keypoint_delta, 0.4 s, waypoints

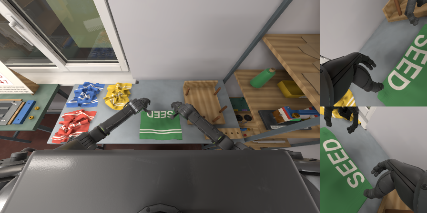R 103 692 334, 0 100 0, -28 0 96, 46, tips 13 10 105, 20 68 105, 6 69 105, -9 34 56, -18 32 50. L -96 693 363, 0 100 0, -28 0 -96, 46, tips 12 -10 105, 19 -69 105, 5 -69 105, -8 -33 56, -18 -33 50. Base. Head 0 62. Camera 762, 0 88 47, 100 0 0

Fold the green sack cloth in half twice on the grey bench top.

R463503440529500511466501485t500500500i500500501m499500499r500500499l500500500 L536503490470501516533500488t500500500i500500500m501500501r500500500l501500499 B500500500
